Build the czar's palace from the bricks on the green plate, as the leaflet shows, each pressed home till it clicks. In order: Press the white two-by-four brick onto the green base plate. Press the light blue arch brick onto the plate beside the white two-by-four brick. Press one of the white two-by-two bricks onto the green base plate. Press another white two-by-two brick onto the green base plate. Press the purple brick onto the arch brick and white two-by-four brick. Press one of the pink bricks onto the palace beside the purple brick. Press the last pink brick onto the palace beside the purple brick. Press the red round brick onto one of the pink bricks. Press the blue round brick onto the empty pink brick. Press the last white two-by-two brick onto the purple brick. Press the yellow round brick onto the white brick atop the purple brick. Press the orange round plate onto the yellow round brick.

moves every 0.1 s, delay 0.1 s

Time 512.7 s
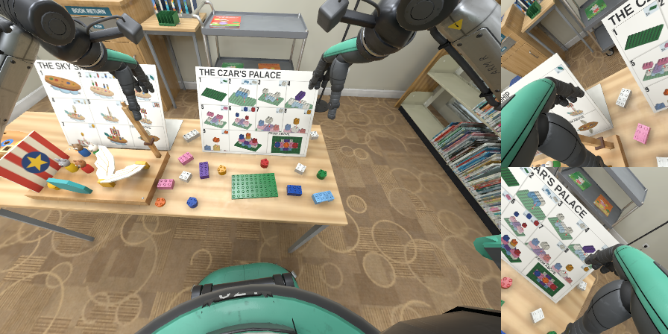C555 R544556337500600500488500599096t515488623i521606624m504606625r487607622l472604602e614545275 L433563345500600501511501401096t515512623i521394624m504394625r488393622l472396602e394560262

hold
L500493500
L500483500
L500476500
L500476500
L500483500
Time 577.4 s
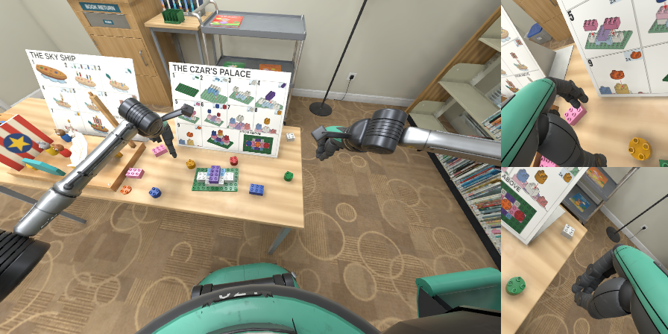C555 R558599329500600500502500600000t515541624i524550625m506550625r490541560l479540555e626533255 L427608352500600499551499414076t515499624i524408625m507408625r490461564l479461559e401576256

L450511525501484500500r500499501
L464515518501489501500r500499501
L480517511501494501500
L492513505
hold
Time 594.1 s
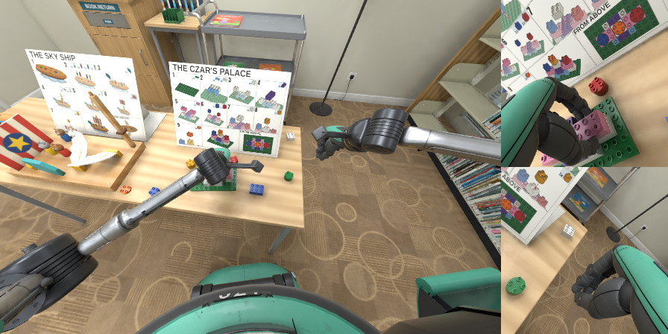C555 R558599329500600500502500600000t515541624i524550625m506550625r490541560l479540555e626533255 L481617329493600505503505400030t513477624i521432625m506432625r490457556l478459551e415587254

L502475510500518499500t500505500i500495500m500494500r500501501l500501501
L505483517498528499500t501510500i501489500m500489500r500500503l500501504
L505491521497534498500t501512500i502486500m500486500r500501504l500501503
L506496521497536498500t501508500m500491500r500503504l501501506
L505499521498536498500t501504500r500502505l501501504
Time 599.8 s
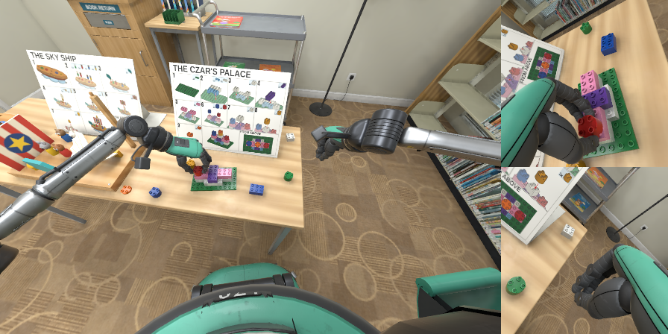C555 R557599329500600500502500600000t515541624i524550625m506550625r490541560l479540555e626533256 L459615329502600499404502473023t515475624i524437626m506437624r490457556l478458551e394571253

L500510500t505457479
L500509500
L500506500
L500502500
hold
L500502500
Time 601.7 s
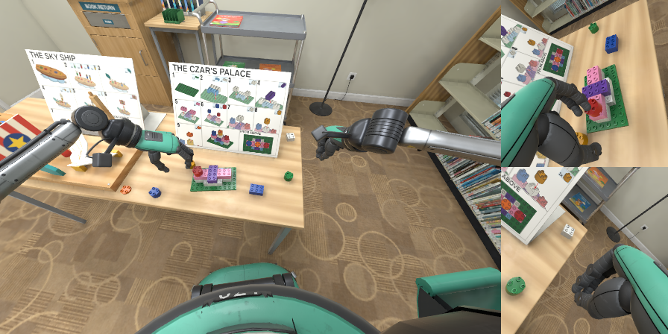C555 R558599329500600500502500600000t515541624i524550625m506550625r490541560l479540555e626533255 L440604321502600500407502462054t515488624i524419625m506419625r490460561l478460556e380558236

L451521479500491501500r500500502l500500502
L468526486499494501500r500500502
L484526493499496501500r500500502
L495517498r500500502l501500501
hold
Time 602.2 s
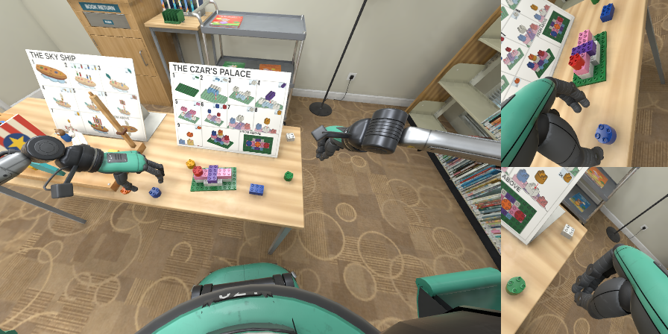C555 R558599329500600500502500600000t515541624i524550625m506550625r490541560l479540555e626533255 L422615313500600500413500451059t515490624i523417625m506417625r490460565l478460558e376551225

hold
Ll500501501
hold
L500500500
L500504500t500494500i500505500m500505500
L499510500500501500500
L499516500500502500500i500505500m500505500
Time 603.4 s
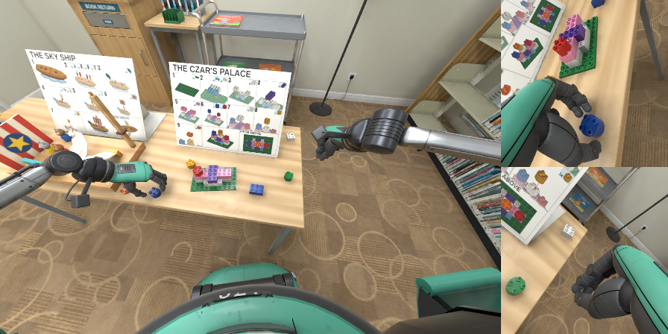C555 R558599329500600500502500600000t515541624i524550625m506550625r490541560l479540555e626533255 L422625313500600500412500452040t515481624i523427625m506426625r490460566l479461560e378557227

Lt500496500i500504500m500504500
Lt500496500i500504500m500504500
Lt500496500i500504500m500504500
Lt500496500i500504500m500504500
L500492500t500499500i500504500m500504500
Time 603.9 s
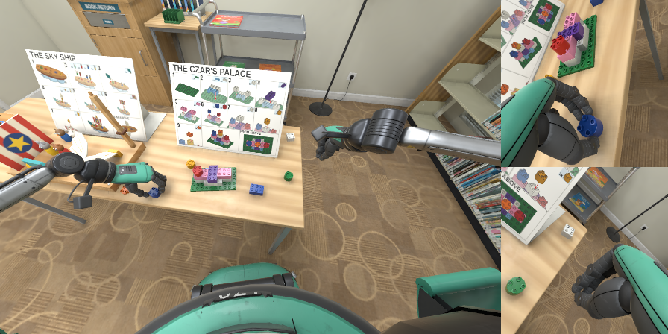C555 R558599329500600500502500600000t515541624i524550625m506550625r490541560l479540555e626533255 L422626313500600500412500452029t515476624i523432625m506432625r490460566l479461560e378557227

L500480500i501500500m501500500e495487499
L508468502500498500500t501492498i500502499m500502499r500500499l500499499
L523462506500495500500t501485496i499505498m500504498r500500497l501500497
L540464511500492500500t502482495i499508498m499507497l501500497
L552473514500489500500t501484496m499508497r500500497l501500497
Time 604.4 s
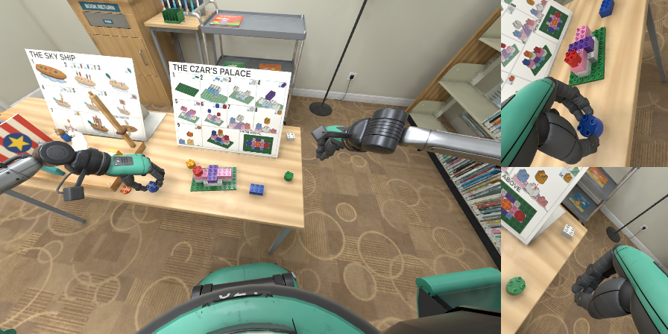C555 R558599329500600500502500600000t515541624i524550625m506550625r490541560l479540555e626533255 L428612315500600500414500448025t515474624i524433625m506434625r490460564l479461558e377553229

L558482515500488500500i499509498r500500497l501500497
L560488516500487500500r500500497
L561493516500486500500r500500497l500500498
L562496516500486500500
L560500516501488500500r500499497l500499498
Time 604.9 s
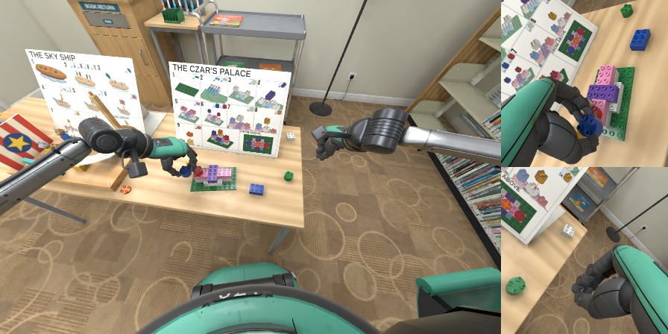C555 R558599329500600500502500600000t515541624i524550625m506550625r490541560l479540555e626533255 L459605323500600500428500430025t515474624i524434625m506434625r490460560l479461554e389568245

L557504516501490500500
L546510512501492500500
L529516507500495500500r499499499l500499499
L513516503
hold
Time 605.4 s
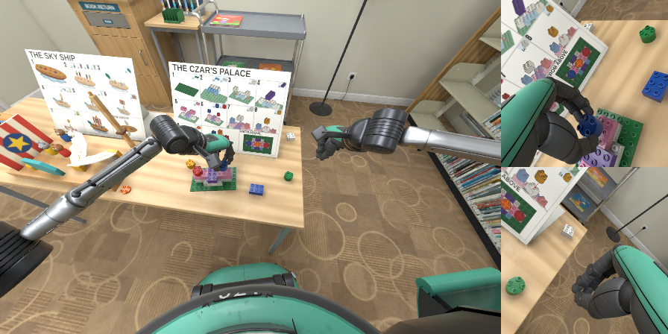C555 R557599329500600500502500600000t515541624i524550625m506550625r490541560l479540555e625533255 L481610329500600499439499421025t515474624i524434625m506434625r490459557l479459552e403577256

Lt502484496r500499499l500499499
hold
hold
L500503499501498498500
L499505498501497496500
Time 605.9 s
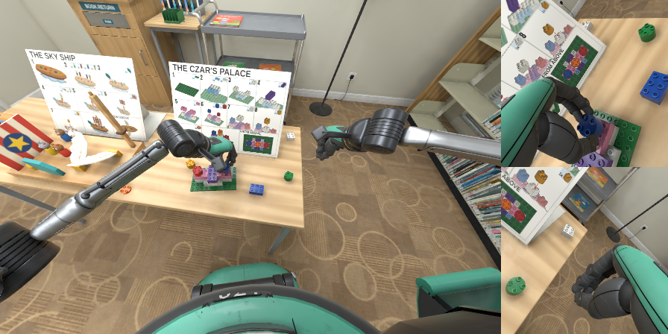C555 R557599329500600500502500600000t515541624i524550625m506550625r490541560l479540555e626533255 L482611329501600500440501420025t515473624i524434625m506434625r490458556l478458551e403578255

L499505498
L499504500
L500504500
L500504500
hold
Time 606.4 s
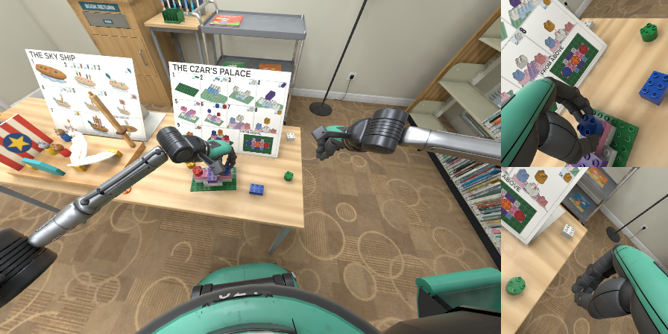C555 R558599329500600500502500600000t515541624i524550625m506550625r490541560l479540555e626533255 L482614329503600501441503419025t515473624i524434625m506434625r490458556l478458551e403579254

hold
L500504500t502480495i498511497m500509497r500499500
L500507500t504468488i497518494m500516494l500500501
L500509500t505461482i497521492m500519491
L500510500t506459481i497522492m499519491
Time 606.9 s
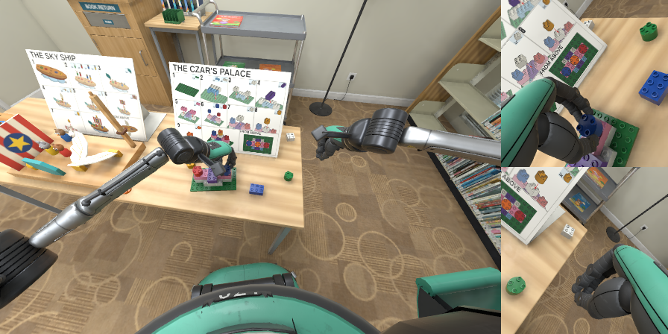C555 R558599329500600500502500600000t515541624i524550625m506550625r490541560l479540555e626533255 L482615329504600501441503419023t515473624i524435625m506435624r490457556l478458551e403579254

L500509500
L500510499l500500499
hold
L500509500
L500506500
L500502500
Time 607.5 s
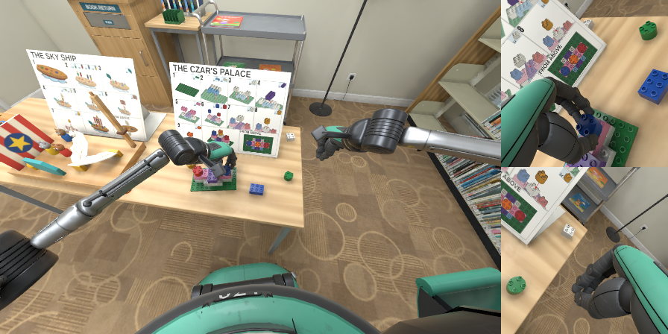C555 R558599329500600500502500600000t515541624i524550625m506550625r490541560l479540555e626533256 L482615329504600501441503419022t515472624i524435625m504436624r490457556l478458551e403579254

L500502500
L500502500500500500500
hold
hold
R498500512500499500500t500500499i500501500m500502500r500500501 L500501500t502478493i498511497m501510496
R495500526t500488501i501512501m501515501r500500502l500500502 L500500500t500501500i500501500m500501500
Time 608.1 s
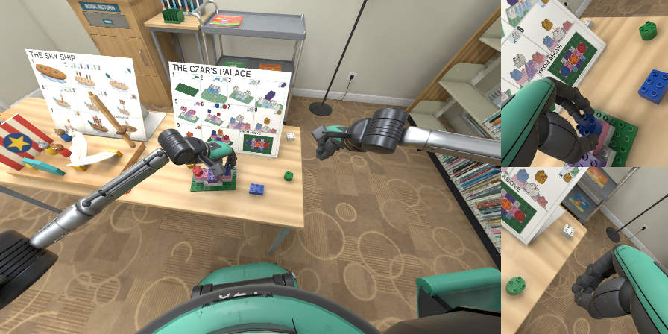C555 R557599329500600500502500600000t515541624i524550625m506550625r490541560l479540555e625533256 L482615329503600501441503419023t515472624i524434625m504436624r490457556l478458551e403579253

R491501541500498500500t500474501i502528501m501529501r500501503 L500499500i500499500m500499500
R489502550500497500500t500471501i501529500m500529500r500501503e481499538 L500496500t500501500i500499500m499499500
R488504555500496500500i499521499r500500502l500500502e477498540 L498484500t500501500i500498500m500498500
R488506557501496500500e474499539 L494471499500499500500t500502500i500498500m500498500
R488510557501495500500r500499501 L476467494500498500500t501508500i500492500m501492500r500502503l501501503
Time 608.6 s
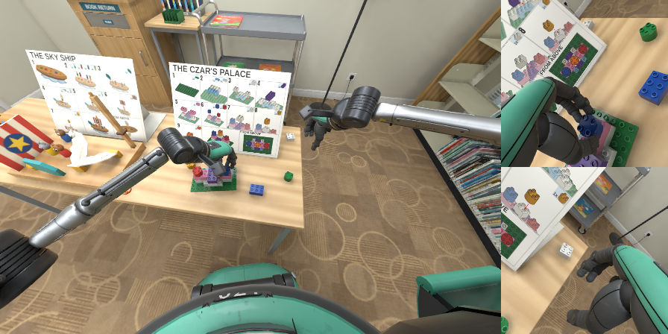C555 R553601353500600499497501600055t514511625i524581626m506582626r490542564l478540558e615534275 L481611329503600501441503419029t514476624i524432626m504433625r490457556l478458551e402577254

R488514556501495500500m500501500r500499501l500500501 L456471489500497500500m501492500r500501503
R489521550501496500500t501500500r500499501 L441479487500496501500t500505500m502494500r500502507l501502506
R491527542501497500500r500499501 L436486485499496501500i499498500r500501505l500501504
R495529526l501499501 L434492485499495501500r500500503l500500503e461461459
R498526512501499500500 L434495485499495501500r500500502l500500502
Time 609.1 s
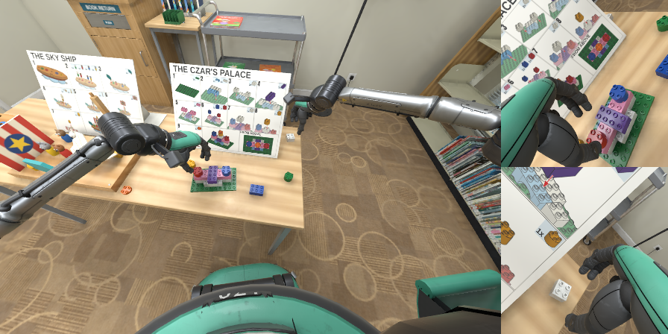C555 R547611378500600499490501599059t515510625i524583626m506583626r490540566l478540559e600539290 L456599323502600501446502416044t515483624i524424626m506425625r490459563l478460557e383563238

R501516503 L436497485499496501500r500500502
R501505500 L439498486499496501500
L450500488499497501500r500501501l501500501
L464500492r500501501
L481500496
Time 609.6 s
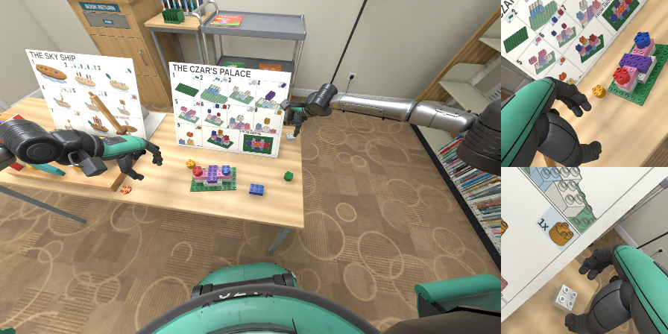C555 R547616380500600500489500599059t515510625i524583626m506583626r490540566l479539560e599541291 L426598316501600501452501412044t515483624i523424626m506424625r490460565l479461559e373538221

hold
hold
hold
R500506500t500502500i500497500m500497500
R500514500t500505500i500495500m500495500
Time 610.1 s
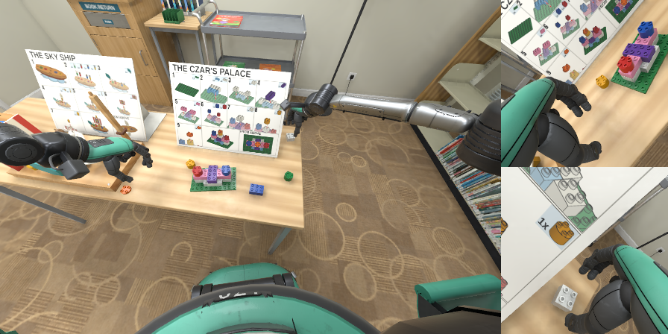C555 R547617380500600500489500599058t515510625i524583626m506583626r490540566l479539560e598541291 L423598315501600500452500412044t515483624i523424626m506424625r490460566l479460559e373537220

R499521500i500495500m500495500
R499523500t500504500i500495500m500495500
R500518500t500504500i500495500m500495500
R501512500501500500500t500504500i500495500m500495500e497502502
R500505500t500504500i500494500m500495500
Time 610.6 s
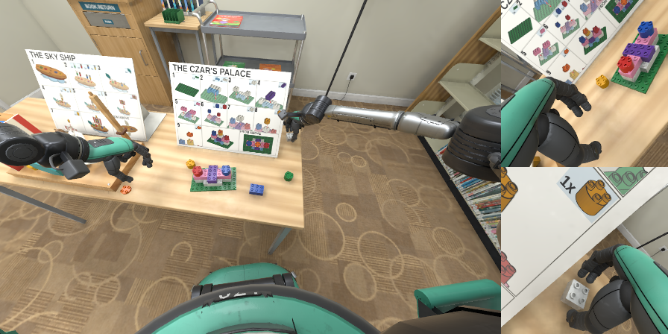C555 R547626380500600500489500599044t515516625i524575626m506575626r490540566l479539560e596545292 L423598315500600500452500412044t515483624i523424626m506424625r490460566l479460559e373537220

Rt500505500i500494500m500494500
Rt500505500i500494500m500494500
Rt500505500i500494500m500494500
Rt500505500i500494500m500494500
R500497500t499501500i500499500m500497500
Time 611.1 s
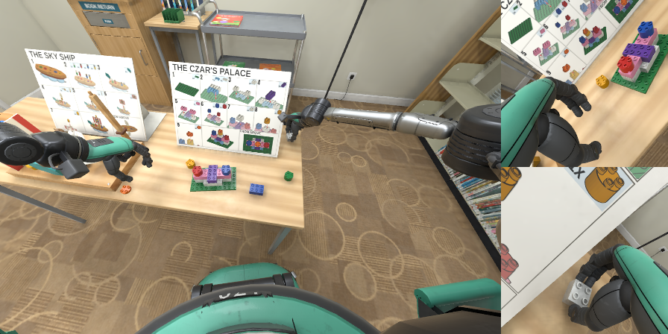C555 R547627380500600500489500599030t515522625i524566626m506567626r490540566l479539560e596544292 L423598315500600500452500412044t515483624i523424626m506424625r490460566l479460559e373536220

R500485500t500509498i499496499m500497498l500500499
R501471498t501518495i499493497m500494496r500500497l500500497
R504457490t502524493i499490497m500490496
R506450480t502522494i499489497r500500497l501500497
R503456464499501500500i498488497m499489496r500500497l501501497
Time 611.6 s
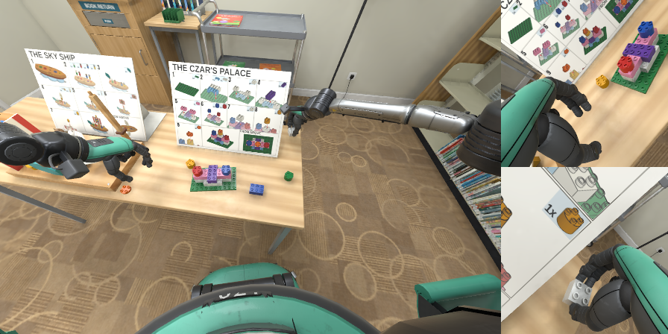C555 R548614377500600501489499599027t515525624i524566625m507566625r490540563l479539557e603537288 L423598315501600500452500412044t515483624i523424626m506424625r490460566l479460559e373536220

R497467449r500500497
R485479443499501500500t502522494r500500497l500500498
R474487443r500500497l500500498
R463493446499501500500
R457496449e494499507
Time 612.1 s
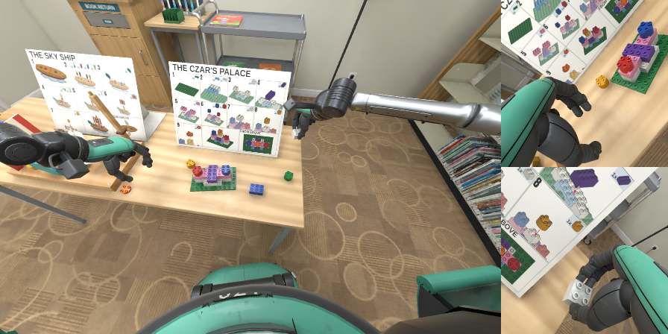C555 R541600351500600501491499600026t515524624i523565626m506566625r491540559l479540553e612534279 L423598315501600500452500412044t515483624i523424626m506424625r490460566l479460559e373537220

R451498454499501500500r499501499l500501499e483500518
R447499459e474502526
R443501465500501500500e465506532
R441501470500501500500r500501499l500501499e456508534
R439502475e447507534
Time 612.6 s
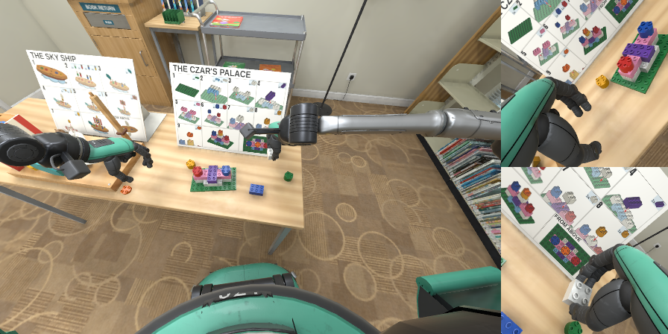C555 R514600330500600501493499600026t515524624i523565626m506566625r490540558l478541552e597536292 L423598315500600500452500412044t515483624i523424626m506424625r490460566l479460559e373537220

R437502480499501500500
R436504488r500501499
R436507495
R441514504
R449520510500500501500
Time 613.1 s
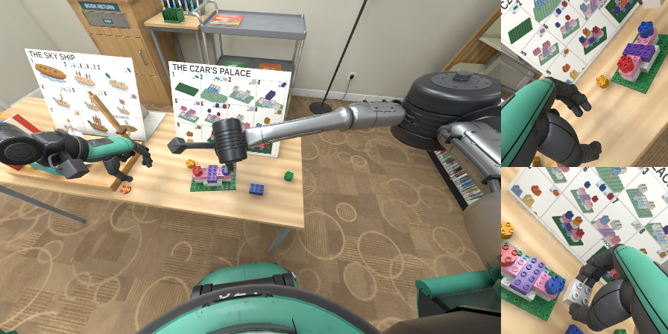C555 R482602323500600500494500600026t515524624i523565626m506566625r490542556l478542551e565540304 L423598315500600500452500412044t515483624i523424626m506424625r490460566l479460559e373537220

R468524510501501501500
R486525506
R497517503
hold
hold
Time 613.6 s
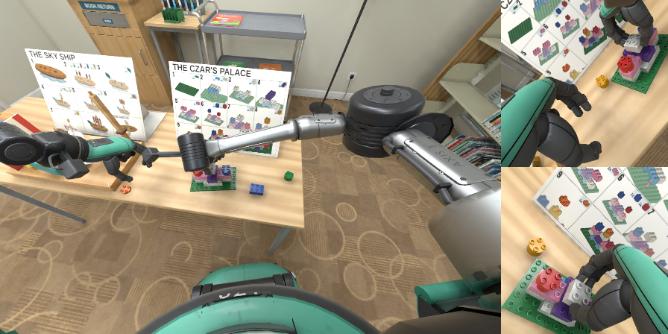C555 R470612327500600500495500600026t515524624i523565626m506566625r490542556l478542551e555545304 L423598315500600500452500412044t515483624i523424626m506424625r490460566l479460559e373536220

hold
R502502502500499502500
R503504502500499503500
R502505502
R500504501
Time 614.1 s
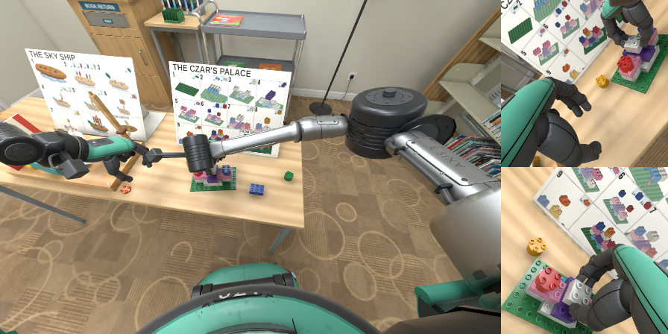C555 R471613327497600500495499600026t515524624i523565626m506566625r490542556l478542551e557546303 L423598315501600500452500412044t515483624i523424626m506424625r490460566l479460559e373536220

R500504500
R500504499
hold
hold
hold
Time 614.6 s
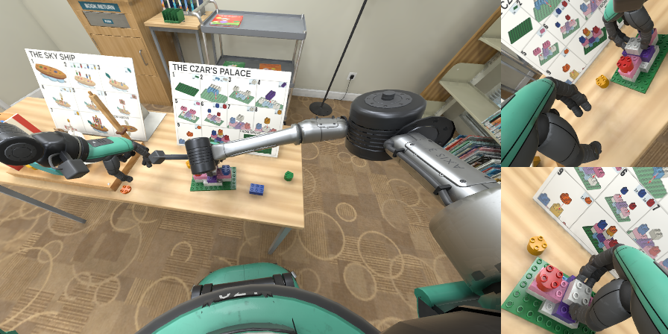C555 R470615327497600501495499600026t515524624i523565626m506565625r490542556l478542551e557547303 L423598315501600500452500412044t515483624i523424626m506424625r490460566l479460559e373536220

R500504500t503533488i498483494m500485494r500501500
R500507500t504541482i497478491m499480491
R501509499t504542481
R501511500t505542481i497477491m500480491
R501510500
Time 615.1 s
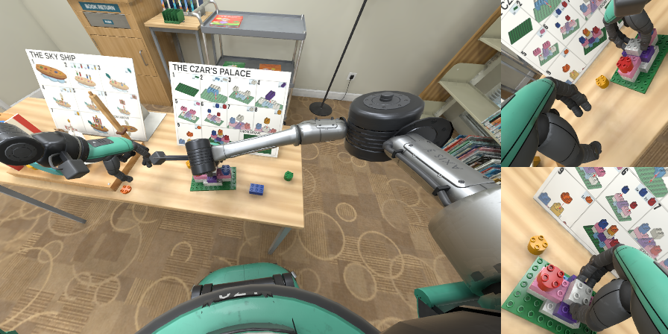C555 R470616328497600501494499600025t515525624i522565625m504565625r490543556l478542551e557547304 L423598315500600500452501412044t515483624i523424626m506424625r490460566l479460559e373537220

R501511500
hold
hold
R501506500
R501502500
R500502500
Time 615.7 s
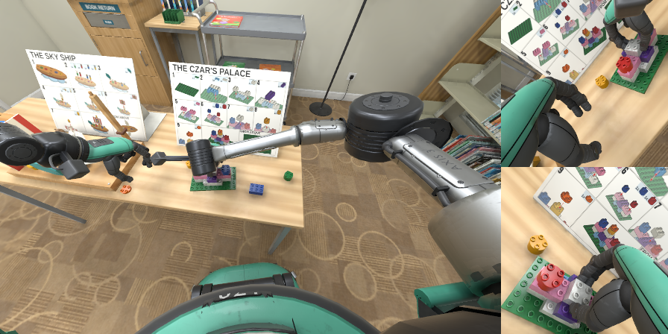C555 R470616328497600501495499600025t516525624i522565625m508565625r490543556l478542551e557547304 L423598315500600500452500412044t515483624i523424626m506424625r490460566l479460559e373537220

hold
hold
hold
R500501500t503533488i499483495m498484494 Lt500502500i500497499m500496500
R500500501t501512497i500494498m499494498 Lt500507500i500493499m500492500
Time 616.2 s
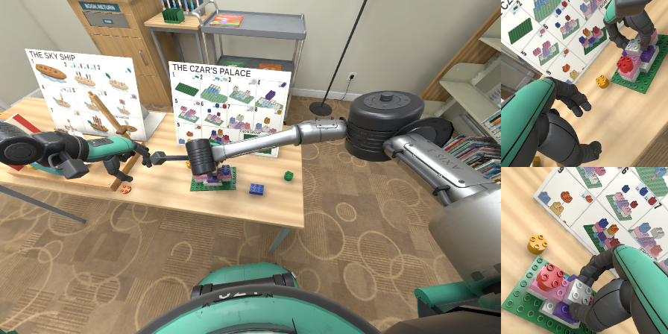C555 R470616327497600500495499600026t516525624i523565625m508565625r490543556l478542551e557547303 L423598315500600500452500412045t515483624i523423625m506424625r490460566l479460559e373536220

R500499501t500499500i499500500m500501500 Li500494500
R500495501t500499500i499501500
R500482500t500499500i499502500m501502500
R503467501t500499500i500502500m500502500 L502500502
R513456508t500496500i500506500m500505500r500499501l500499501 L510502512500504501500
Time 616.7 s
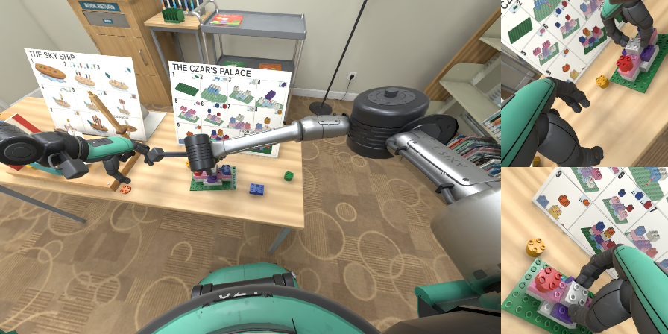C555 R471609328497600501495499600031t516522624i522567626m508567625r490543556l478542551e558543304 L423598316501600500452500412058t515490624i523417625m506417625r490460566l479460559e373537220

R528455514t499494500i501509500m499509500r500499504l500498504 L519505524500509501500
R546466516499500499500t499496500i501507500m499507500l500499503 L530511538500518500500
R561481514m499504500r500499507l501499505 L538516548500525500500e533557560
R569493509m499501500l501499504e565495480 L541522550500528500500
R572496504500500499500t500501500r500499505l501499504 L538526545501527501500
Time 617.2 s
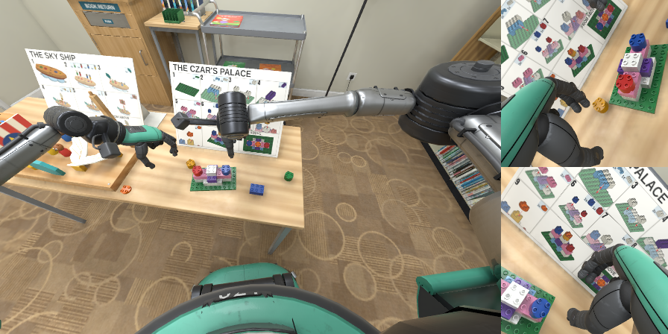C555 R496595334498600500495500600044t515517624i523576626m507576625r490541564l479539557e583535300 L438605335500600499426500433058t515490624i523417625m506417625r490460566l479460559e386564244

R571499498t500501500l500500502 L526530529501519501500
R570498495500500498500 L513528515501511500500
R568499491 L503519504
R563499487i501500500 L500507501501501500500
R550500484499500499500
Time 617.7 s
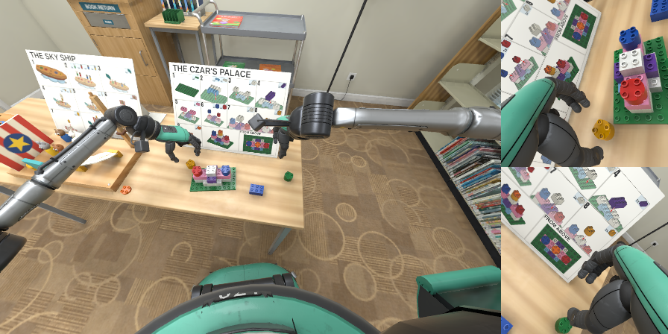C555 R531594331499600501494499600044t515518624i523576626m507576625r490540566l479539559e614534277 L446616344500600500414500449058t515490624i523417625m506417625r490460566l479460559e396570256

R535500485
R518500491
hold
R500500500
hold
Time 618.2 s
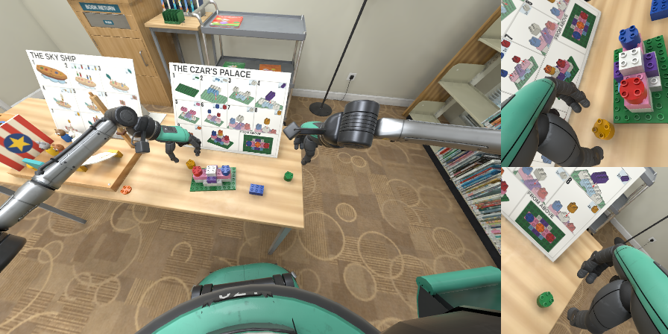C555 R541594327500600500494500600044t515518624i524576626m507576625r490540566l479539559e620533268 L446616344500600500414500449058t515490624i523417625m506417625r490460566l479460559e396570255

R500500500 L500501499t500496500i500503500m500502500
L501506498500501500500t500494500i500505500m500505500
L501513498500502500500t500494500
L501519498500502499500t500495500i500505500m500505500
L500520499t500496500i500505500m500505500
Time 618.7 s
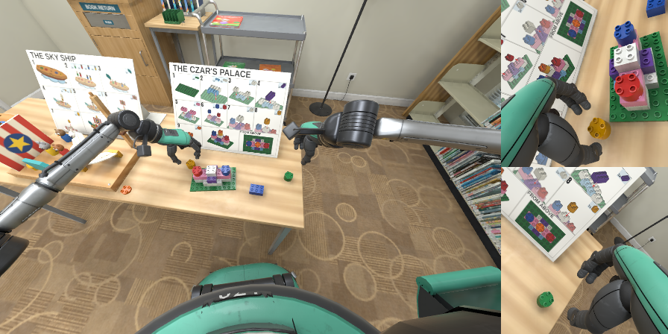C555 R541594327500600500494500600044t515518624i524576626m507576625r490540566l479539559e620533268 L446621343500600500413500451047t515484624i523422625m506422625r490460566l479460559e397572255

L500516500t500496500i500505500m500505500
L501511500t500497500i500505500m500505500
L501505500t500496500i500505500m500504500
Li500505500m500504500
Lt500496500i500505500m500504500
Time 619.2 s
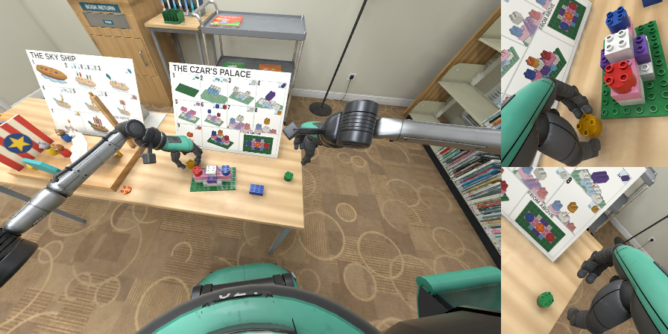C555 R540594327500600500494500600044t515518624i524576626m507576625r490540566l479539559e620533268 L446626343500600500413500451034t515478624i523431625m506429625r490460566l479460559e398573255

Lt500496500i500505500m500504500
Lt500496500i500505500m500504500
L500498500t500501500i500501500m500504500
L500488500m500505500
L501476499500499500500t500498500i500503500m501500500
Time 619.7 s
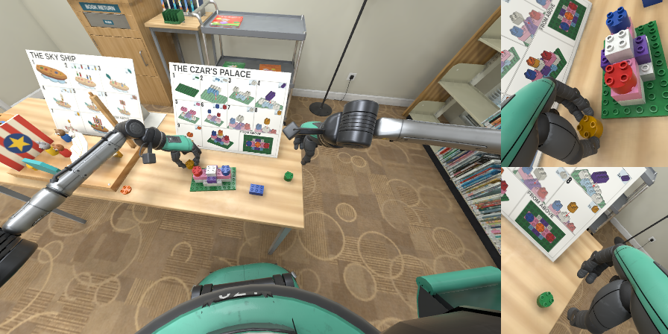C555 R540594327500600500494500600044t515518624i524576626m507576625r490540566l479539559e620533268 L446624343500600500413500451028t515478624i524434626m506435625r490460566l479460559e398573255

L510465494500491500500t501489498i500506499m500501499r500499499
L521461487499482500500t501484497i499508498m500503498r500500497l500500497
L530464481500475501500m499505498
L536470478500472501500t502485496i499508497m500506498r500500497
L539477476500473500500t502484496i499509497m500507498r500500497l501499498
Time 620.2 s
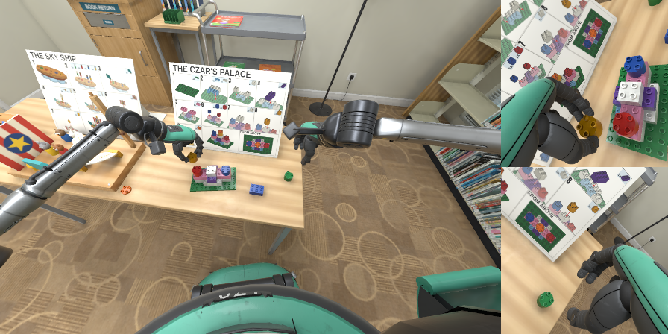C555 R541594327500600500494500600044t515518624i524576626m507576625r490540566l479539559e620533268 L457607336499600500433500426025t515475624i524435626m506435625r490460563l479460556e393570251

L538485477499476499500t502483496i498510497r500500497l501499498
L527499484499484499500i498510497m500507497r500500497l500499498
L515510492500492500500r500500497l500500498
L506511496500497500500
Lr500499498l500499498
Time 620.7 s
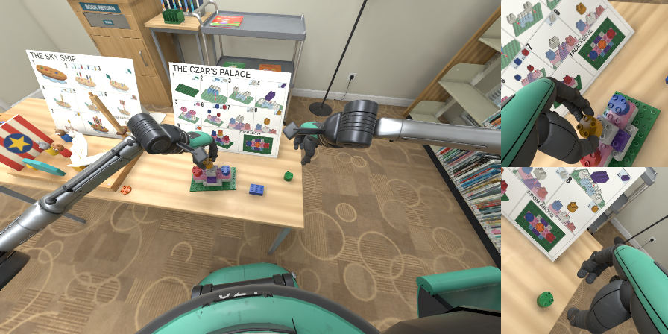C555 R540594327500600500494500600044t515518624i524576626m507576625r490540566l479539559e620533268 L469606329500600500454500411025t515475624i524436626m507435625r491460558l479460553e397575251

hold
hold
L500502501499497497500t503483495r499499499l500500499
L500504500498495495500
L501505500498496496500
L500505500r500498499
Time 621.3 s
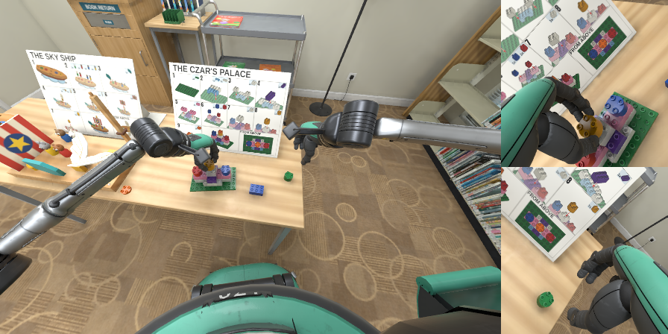C555 R540594327500600500494500600044t515518624i524576626m507576625r490540566l479539559e620533268 L470607329505600498458500409025t515475624i524435626m507435625r490459557l478458551e397576250

L500504500
L500504499
hold
hold
L500500500
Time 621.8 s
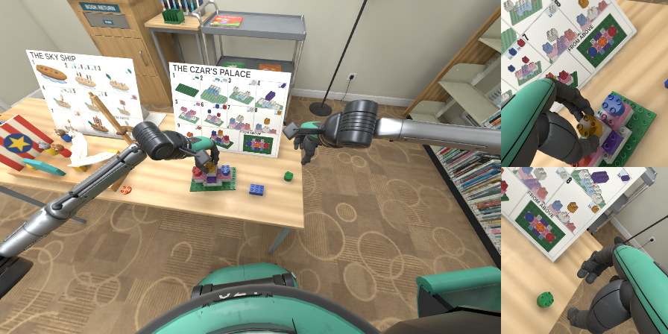C555 R541594327500600500494500600044t515518624i524576626m507576625r490540566l479539559e620533268 L470609329505600498459500409025t515475624i524435626m507435625r490457556l478459551e397576249

hold
L500501500t503479494i498512496m499509497
L500503500t504466487i497519493m499515494r500500501l500500501
L500506500t505459482i497522491m499518492
L500508500t506458481i496523491m499518492
L500510500m499518492r500500499l500500499
L500510500
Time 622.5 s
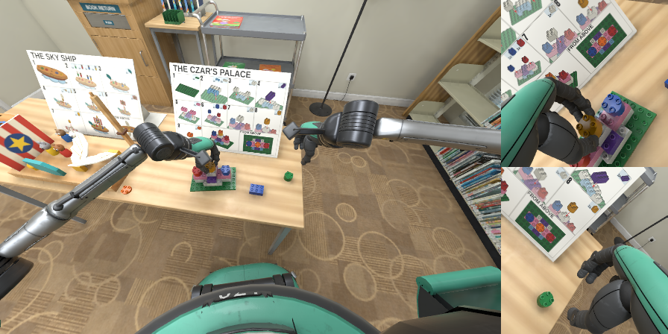C555 R540594327500600500494500600044t515518624i524576626m507576625r490540566l479539559e620533268 L470610329505600498458501409023t515474624i523436625m506436624r490457557l478458552e397577249

L499509500
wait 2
L499505500
L499502500
L499502500
L499502500
